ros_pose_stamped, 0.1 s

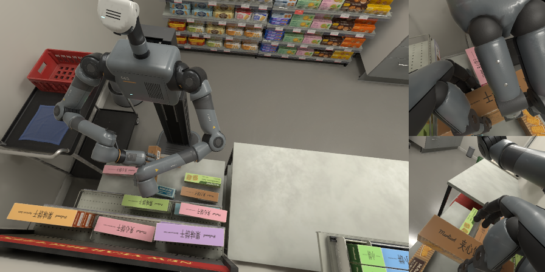R 380 25 311, -17 9 -98, -9 99 11, 76, tips 17 1 124, 28 93 125, 6 93 125, -17 93 121. L 438 43 245, -45 17 -88, -9 97 23, 45, tips 17 -15 123, 26 -76 125, 6 -76 124, -15 -77 121. Base. Camera 662 366 1254, -44 -7 -89, -18 98 1
right_pose: {position: {x: 0.3796, y: 0.0246, z: 0.3112}, orientation: {x: 0.049, y: -0.994, z: -0.051, w: 0.085}}
right_gripper: {position: 0.0758}
right_thumb: {thumb_x: 0.0167, thumb_y: 0.0005, thumb_z: 0.1238}
right_index: {index_x: 0.0278, index_y: 0.0927, index_z: 0.1250}
right_middle: {middle_x: 0.0056, middle_y: 0.0928, middle_z: 0.1247}
right_ring: {ring_x: -0.0167, ring_y: 0.0927, ring_z: 0.1208}
left_pose: {position: {x: 0.4385, y: 0.0431, z: 0.2448}, orientation: {x: 0.070, y: -0.966, z: -0.103, w: 0.228}}
left_gripper: {position: 0.0451}
left_thumb: {thumb_x: 0.0165, thumb_y: -0.0145, thumb_z: 0.1234}
left_index: {index_x: 0.0262, index_y: -0.0760, index_z: 0.1248}
left_middle: {middle_x: 0.0056, middle_y: -0.0763, middle_z: 0.1245}
left_ring: {ring_x: -0.0152, ring_y: -0.0766, ring_z: 0.1211}
base: {forward: 0.0000, left: 0.0000, turn_left: 0.000}

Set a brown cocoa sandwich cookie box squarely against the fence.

right_pose: {position: {x: 0.3776, y: 0.0281, z: 0.3021}, orientation: {x: 0.049, y: -0.994, z: -0.057, w: 0.083}}
right_gripper: {position: 0.0760}
right_thumb: {thumb_x: 0.0168, thumb_y: 0.0004, thumb_z: 0.1238}
right_index: {index_x: 0.0273, index_y: 0.0930, index_z: 0.1249}
right_middle: {middle_x: 0.0056, middle_y: 0.0930, middle_z: 0.1248}
right_ring: {ring_x: -0.0163, ring_y: 0.0929, ring_z: 0.1208}
left_pose: {position: {x: 0.4385, y: 0.0432, z: 0.2453}, orientation: {x: 0.071, y: -0.966, z: -0.103, w: 0.228}}
left_gripper: {position: 0.0303}
left_thumb: {thumb_x: 0.0181, thumb_y: -0.0313, thumb_z: 0.1207}
left_index: {index_x: 0.0253, index_y: -0.0662, index_z: 0.1237}
left_middle: {middle_x: 0.0056, middle_y: -0.0715, middle_z: 0.1234}
left_ring: {ring_x: -0.0152, ring_y: -0.0746, ring_z: 0.1204}
base: {forward: 0.0001, left: 0.0000, turn_left: 0.000}
